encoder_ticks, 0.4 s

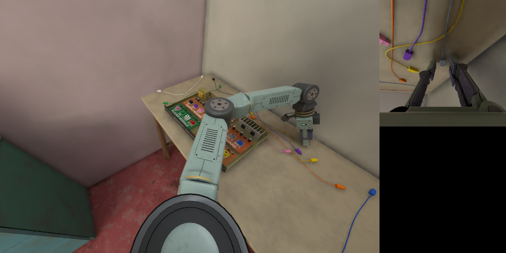R joints 10 88 86 68 71 71 -130, 620 -544 27, -28 -43 -86, 83 -55 1, 30. Torso joints 619. Base. Camera 234 1 547, 67 0 -75, 0 -100 0
2158,3044,3030,2819,2855,2859,564,30,619,0,0,2048

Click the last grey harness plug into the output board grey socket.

2161,3042,3031,2814,2853,2861,564,0,619,0,0,2048
